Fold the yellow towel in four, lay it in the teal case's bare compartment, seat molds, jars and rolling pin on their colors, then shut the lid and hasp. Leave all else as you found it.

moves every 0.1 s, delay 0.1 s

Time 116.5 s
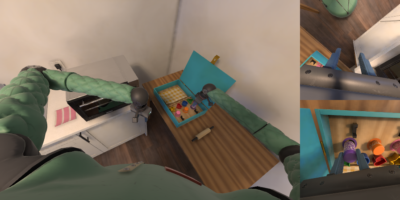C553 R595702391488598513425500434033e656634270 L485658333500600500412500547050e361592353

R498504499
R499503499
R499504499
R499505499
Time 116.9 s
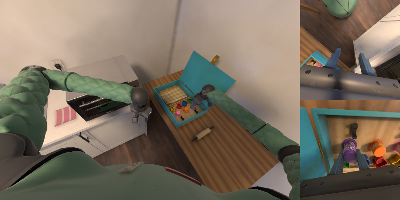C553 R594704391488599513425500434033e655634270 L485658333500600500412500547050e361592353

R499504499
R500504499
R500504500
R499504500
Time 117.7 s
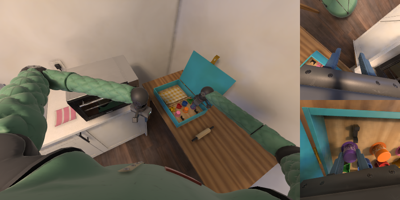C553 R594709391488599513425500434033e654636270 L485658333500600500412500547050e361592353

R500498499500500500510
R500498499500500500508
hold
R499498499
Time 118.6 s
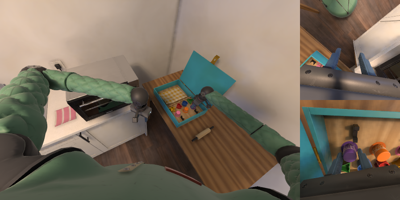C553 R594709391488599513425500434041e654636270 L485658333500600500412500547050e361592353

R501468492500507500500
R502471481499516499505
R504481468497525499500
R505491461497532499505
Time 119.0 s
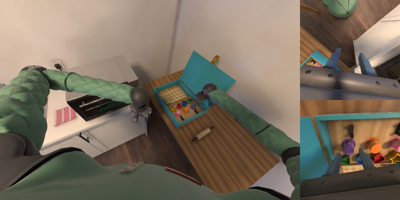C553 R595698388490599513418500442048e657633267 L485658333500600500412500547050e361592352

R506498456496537499500
R505499456496537499503
R506499455496537499500
R506499455496538499500
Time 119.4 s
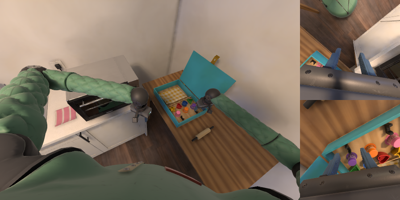C553 R597696371498599511401499488056e660635255 L485658333500600500412500547050e361592353

R505499455496538500500
R504499455496537502500e502504470
R504499455497537502500e503502469
R504498454497538502500
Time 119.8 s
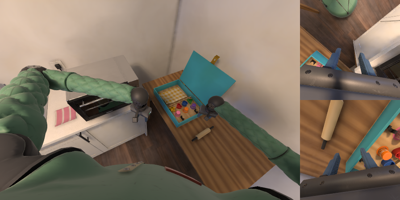C553 R599696353502600506409499541056e662637240 L485658334500600500412500547050e361592353

R504498457497535502500
R503499461497532502500
R502499473497523501500
R500499484498513501500
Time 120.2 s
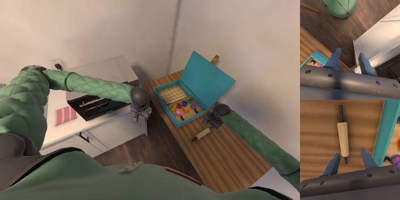C553 R601695336500600502440499580056e664636225 L485658334500600500412500547050e361592353

R499499494499505500500
R499499498
hold
R499498499500500500500
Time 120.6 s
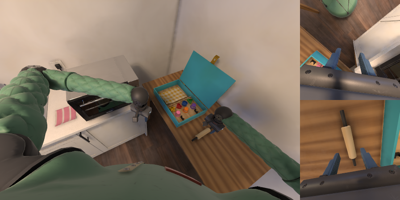C553 R601695332500600500451500587056e663636222 L485658334500600500412500547050e361592353

hold
R499504499
R500513499
R500524499
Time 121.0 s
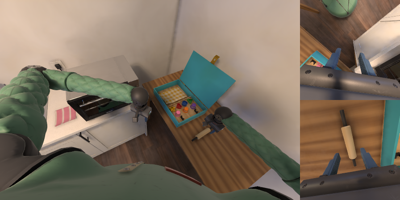C553 R601697332500600500451500587056e663636222 L485658334500600500412500547050e361592353

R500532499
R499534499
R499532499
R499525499
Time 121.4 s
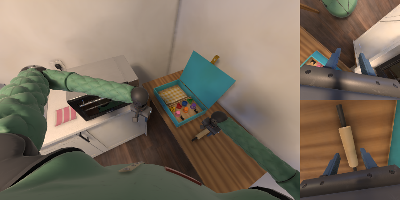C553 R602710332500600499451500587056e660640221 L485658334500600500412500547050e361592353

R499518499
R499508499
R499502499
R499499499
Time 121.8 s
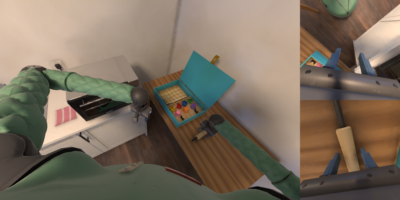C553 R602717332500600499451500587056e658643220 L485658334500600500412500547050e361592353

R499499499500500500470
hold
hold
hold
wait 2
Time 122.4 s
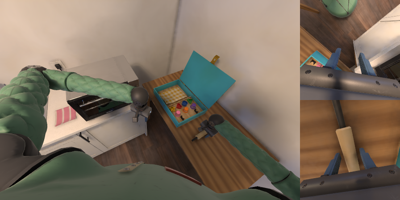C553 R602717332500600499451500587041e657643220 L485658334500600500412500547050e361592353

hold
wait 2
R499498499501500500490
hold
hold
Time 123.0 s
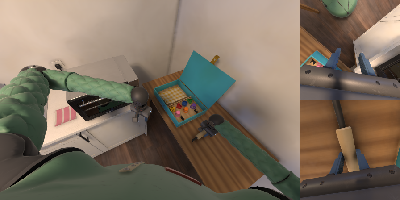C553 R602717331500600500451500587033e658643220 L485658334500600500412500547050e361592353

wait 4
R499498500
hold
hold
R499489499
R499478500
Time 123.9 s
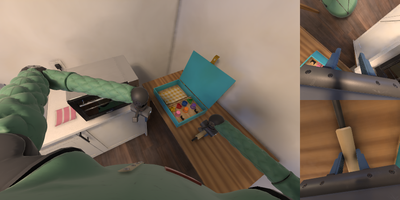C553 R602717332500600500451500587033e657643220 L485658334500600500412500547050e361592353

R499462500
R497450503e510488513
R490450517499501500500
R482460533499502500500
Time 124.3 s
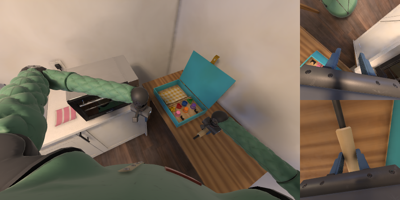C553 R601704332500600501451499587033e661639221 L485658334500600500412500547050e361592353

R474478547
R471492553500502499500
R469499556
R470501554501502500500
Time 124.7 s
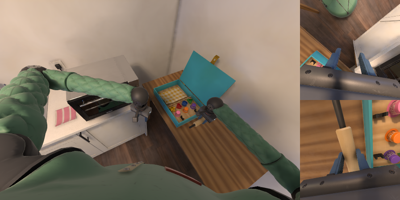C553 R592694350500600499453501588033e653647240 L485658334500600500412500547050e361592353

R476508543501502500500
R481516531501502500500
R490519516
R496517506
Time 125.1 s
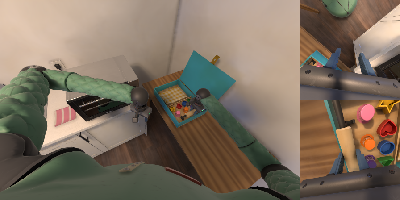C553 R583698368500600499455501589033e641655256 L485658333500600500412500547050e362592352

R500510500
hold
hold
hold
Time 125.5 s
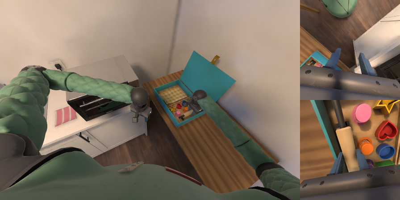C553 R581703370500600500456500590033e638656258 L485658333500600500412500547050e361592353

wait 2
R501498498
hold
R501499499
hold
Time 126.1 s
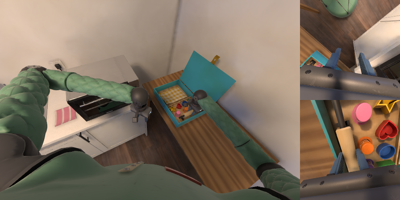C553 R582703370500600500456500590033e638656257 L485658333500600500412500547050e362592353

hold
hold
R500500499
R500503499
R500505498
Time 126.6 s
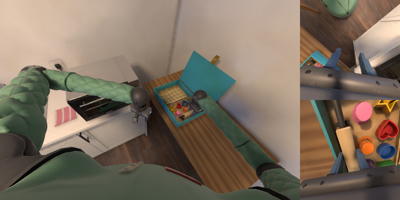C553 R582704370500600500456500590033e638656257 L485658334500600500412500547050e362592353

R500505498e499499505
R500504499
R500503499
R499504499
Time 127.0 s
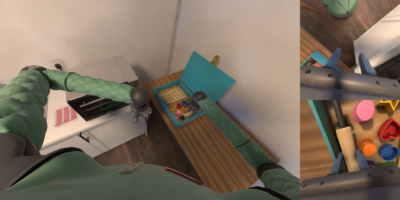C553 R582706370500600500456500590033e639656257 L485658334500600500412500547050e361592353

R499505499
R500505499
R500505499
R500504499
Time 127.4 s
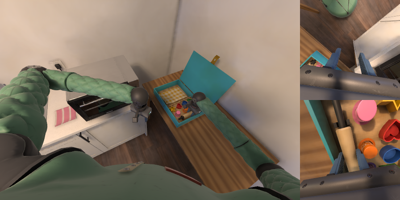C553 R582709370500600500456500590033e638657257 L485658333500600500412500547050e361592353

hold
hold
hold
R500499499500499500510
R499498500500499500507
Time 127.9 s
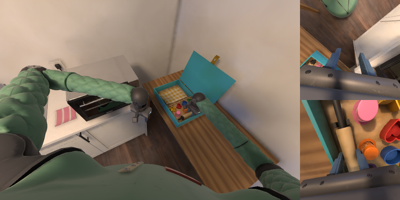C553 R582710370500600500456500590033e638657257 L485658334500600500412500547050e361592353

R500496500500500500500
R500493500
R501482500
R501468502
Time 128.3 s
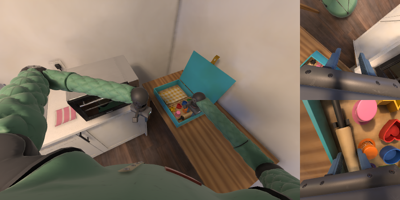C553 R582709371500600500455500589040e638657257 L485658334500600500412500547050e362592353

R503451507
R505441512
R508437518e505484531
R509438522500500500505e504482536
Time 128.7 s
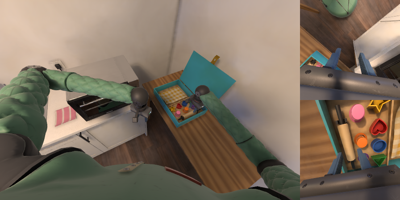C553 R583691374500600500455500589040e640653262 L485658334500600500412500547050e361592353

R511441527e501481539
R512441531500500500508
R513444533
R514444535500500500504
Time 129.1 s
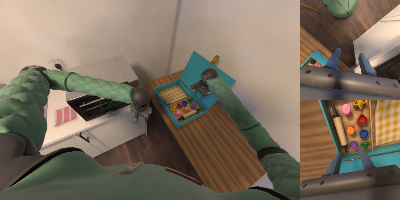C553 R587667384500600500455500589048e642646275 L485658333500600500412500547050e361592353

R514445534
R514445534500500500504e497470544
R515445535e503461543
R516447535500500500504e507453541
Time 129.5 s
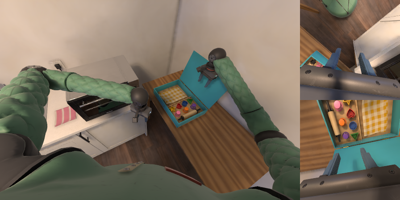C553 R593644399500600500455500589056e641635292 L485658333500600500412500547050e361592352

R520447537e507450540
R523450538e503452538
R527454540e498456536
R529459539e495458533
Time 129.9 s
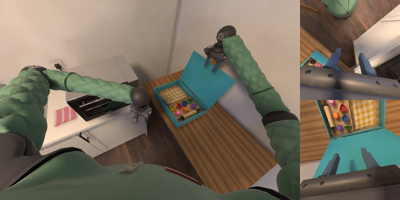C554 R602623415500600499455501589060e645616306 L485658333500600500412500547050e361592352

R529465536e501452527
R526473530e507447521
R519482519e506459514
R511490509e501476509
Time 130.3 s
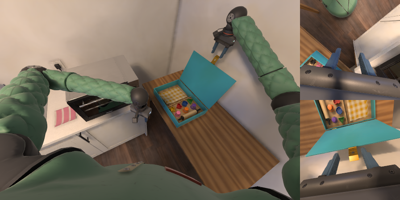C554 R613608430499600499455501589060e647596316 L485658333500600500412500547050e361592352

R504496502
hold
hold
hold
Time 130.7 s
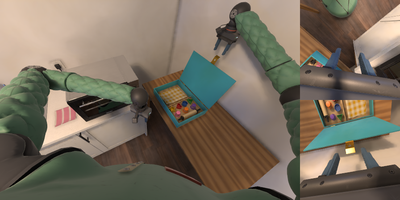C554 R616606433500600499455500589060e649590317 L485658333500600500412500547050e361592352

hold
hold
hold
R499498498
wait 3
R500505499500501500497e498495504
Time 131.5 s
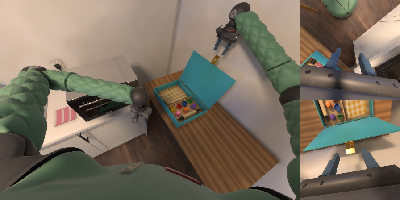C554 R616606433500600500455500589060e649590317 L485658333500600500412500547050e361592352

R502513500500500500496e502490502
R504519501e503489501
R505520501501500500497e501493502
R503517500e498497504
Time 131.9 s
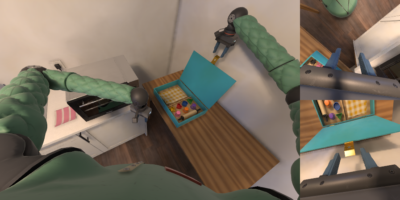C554 R617613434500600499455501589053e652587315 L485658333500600500412500547050e361592352

R502511499500500500497
R501505499500500500500
R500501499500500500497
hold
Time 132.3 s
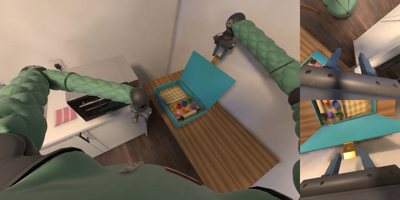C554 R618617434500600500455500589047e653586314 L485658333500600500412500547050e361592352

R499497498500500500497
R499498498
R499498499500500500497
hold
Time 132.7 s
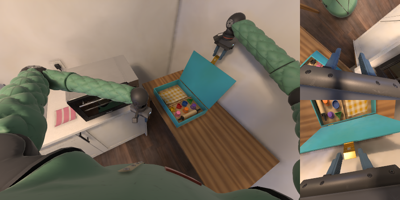C554 R618617434500600500455500589041e653586314 L485658333500600500412500547050e361592352

R500498499500500500497
hold
R499498498501500500497
hold
